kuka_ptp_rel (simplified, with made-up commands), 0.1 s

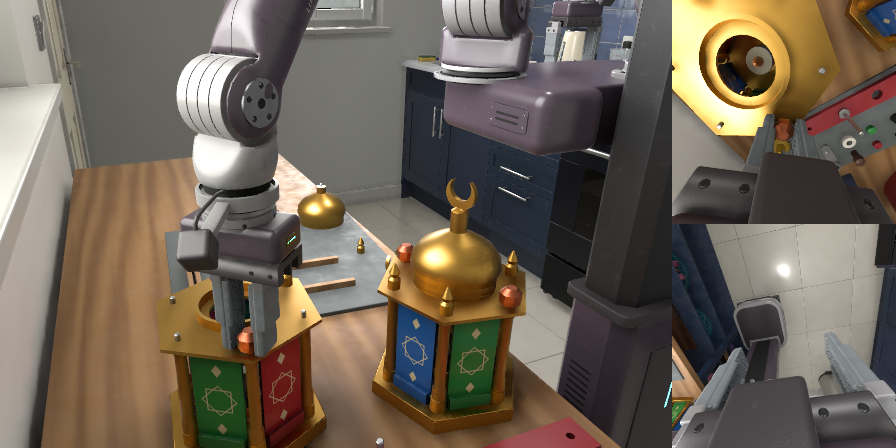R joints 13 2 20 125 0 34 -13, 329 -247 329, 0 0 -100, 0 -100 0, 94. L joints 119 46 28 68 0 38 -163, -168 599 166, 1 -1 -100, -69 -72 0, 23. Torso joints 861. Base. Camera -602 691 464, 85 -36 -39, -39 -92 0

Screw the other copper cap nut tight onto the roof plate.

R: PTP_REL {A1 0.05, A2 0.02, A3 0.00, A4 -0.02, A5 0.02, A6 0.00, A7 -0.06}
L: PTP_REL {A1 0.01, A2 -0.25, A3 -0.01, A4 0.15, A5 0.03, A6 0.12, A7 0.44}
L: GRIP(33.4)
